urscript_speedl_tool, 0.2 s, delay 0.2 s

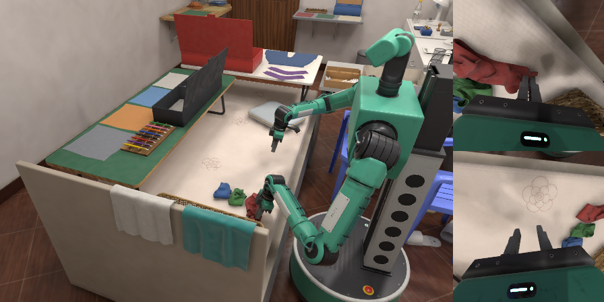R 255 978 1439, -17 99 0, -10 -1 -99, 35. L 150 1126 1081, -32 95 -4, 11 0 -99, 3. Base. Camera 1150, 0 57 82, 100 0 0

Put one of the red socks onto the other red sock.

speedl(in_tool([0.000, 0.000, 0.000, 0.00, 0.00, 0.00]), a=5) # right
rq_move(174) # right
speedl(in_tool([-0.021, -0.054, -0.063, -0.13, -0.06, 0.07]), a=5) # left
rq_move(247) # left
set_base([0.000, 0.000, 0.00])
